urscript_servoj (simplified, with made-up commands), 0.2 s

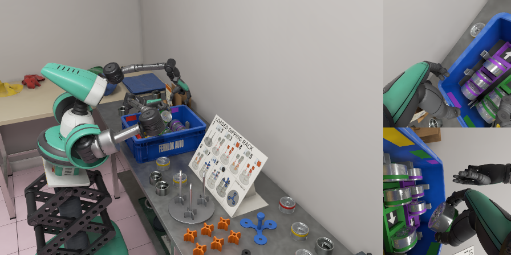R joints 126 17 -95 115 44 -97 51, 531 20 177, 53 -50 -68, 81 55 22, 60, tips 15 8 124, 24 83 125, 7 83 125, -10 43 56, -22 41 51. L joints 134 20 -104 61 98 -85 26, 651 114 212, -23 20 -95, -95 15 27, 74, tips 15 -2 125, 24 -91 126, 6 -91 125, -10 -40 66, -22 -39 59. Torso joints 144. Base. Camera -84 -1572 1059, 38 79 -49, 90 -43 1
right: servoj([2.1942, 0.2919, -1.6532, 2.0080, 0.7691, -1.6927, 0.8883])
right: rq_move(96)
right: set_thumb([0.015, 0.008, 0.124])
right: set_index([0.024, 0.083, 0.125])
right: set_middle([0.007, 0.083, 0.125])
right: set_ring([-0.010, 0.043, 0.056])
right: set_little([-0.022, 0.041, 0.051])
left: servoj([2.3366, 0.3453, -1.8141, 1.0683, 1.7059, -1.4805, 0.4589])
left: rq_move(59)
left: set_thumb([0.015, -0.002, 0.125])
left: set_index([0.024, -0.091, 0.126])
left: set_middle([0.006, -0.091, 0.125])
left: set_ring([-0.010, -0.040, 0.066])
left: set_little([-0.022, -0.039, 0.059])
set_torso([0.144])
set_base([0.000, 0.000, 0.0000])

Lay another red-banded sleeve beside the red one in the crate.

right: servoj([2.1284, 0.3384, -1.6152, 1.9711, 0.7798, -1.6553, 1.0399])
right: rq_move(135)
right: set_thumb([0.016, 0.045, 0.117])
right: set_index([0.022, 0.065, 0.123])
right: set_middle([0.006, 0.066, 0.121])
right: set_ring([-0.011, 0.043, 0.056])
left: servoj([2.3579, 0.6487, -1.8186, 1.3799, 1.6344, -1.3213, 0.5279])
left: set_ring([-0.010, -0.040, 0.065])
left: set_little([-0.021, -0.039, 0.059])
set_torso([0.143])
set_base([0.000, 0.000, 0.0002])
